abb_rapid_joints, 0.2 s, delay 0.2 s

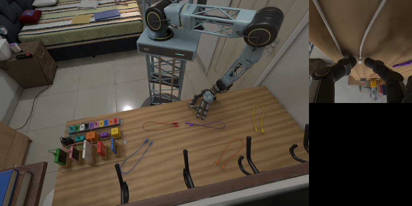R joints -73 78 13 112 -59 44 117, 171 309 26, 30 -58 -76, 91 42 4, 17, tips 0 -22 176, 30 125 157, 0 19 178, -30 125 157. Torso joints 726. Camera 904 252 1016, -54 -21 -81, -31 95 -4
MoveAbsJ [-72.6,78.4,13.4,112.0,-59.0,44.4,117.5], vmax, fine, tool0;
g_MoveTo 17.3;
Set_thumb [0.0,-21.5,175.6];
Set_index [30.3,124.8,156.7];
Set_middle [0.0,19.1,177.9];
Set_ring [-30.3,125.0,156.7];
Set_torso [726.0];

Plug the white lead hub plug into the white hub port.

MoveAbsJ [-72.6,79.0,13.3,111.6,-59.6,44.0,118.0], vmax, fine, tool0;
Set_thumb [0.0,-20.8,175.2];
Set_middle [0.0,19.4,178.2];
Set_ring [-30.3,125.1,157.0];
Set_torso [727.4];
